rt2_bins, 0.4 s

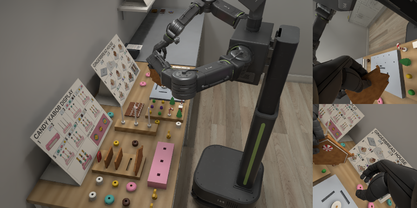R 518 23 228, -4 3 -100, 87 48 -2, 25, tips 13 20 105, 20 58 106, 6 58 105, -8 34 55, -18 33 50. L 447 154 214, 43 -26 -87, 49 87 -2, 3, tips 13 -34 104, 18 -50 107, 3 -48 106, -8 -34 56, -18 -33 50. Base. Camera -25 1277 969, 33 -72 -62, -91 -41 -1

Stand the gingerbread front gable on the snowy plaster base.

0 109 191 157 133 130 216 177 128 128 128 128 128 128 128 128 128 128 128 128 128 128 128 128 128 128 128 128 128 255 128 128 128 128 128 128 128 128 128 128 128 128 128 128 128 128 128 128
